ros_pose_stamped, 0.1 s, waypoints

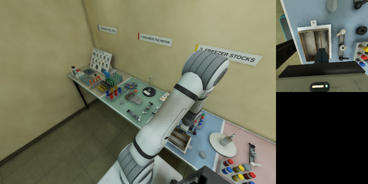R -31 -401 864, 0 0 -100, 2 -100 0, 0. Base. Camera -23 86 1580, 48 -57 -67, -76 -64 0
pose: {position: {x: -0.0306, y: -0.4014, z: 0.8637}, orientation: {x: -1.000, y: -0.011, z: -0.001, w: 0.001}}
gripper: {position: 0.0005}
base: {forward: 0.0000, left: 0.0000, turn_left: 0.000}

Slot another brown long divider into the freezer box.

pose: {position: {x: -0.0301, y: -0.4022, z: 0.8546}, orientation: {x: -1.000, y: -0.006, z: 0.000, w: 0.001}}
gripper: {position: 0.0000}
base: {forward: 0.0001, left: 0.0000, turn_left: 0.000}
